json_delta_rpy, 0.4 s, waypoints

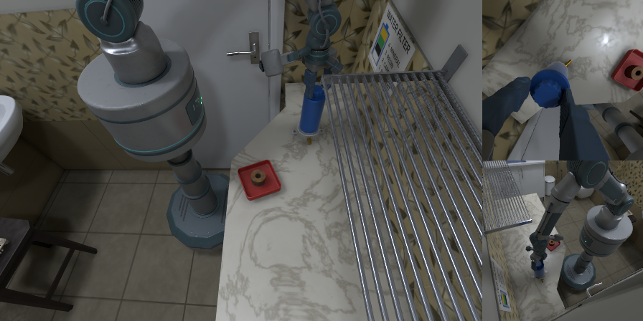R 547 69 220, 0 1 -100, -82 -57 -1, 55. Camera 436 -597 798, -14 55 -83, 99 10 -10

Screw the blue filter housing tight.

{"arm": {"position": {"x": 10.2, "y": -5.9, "z": -0.5}, "rotation": {"roll": -0.3, "pitch": -0.2, "yaw": 27.5}}}
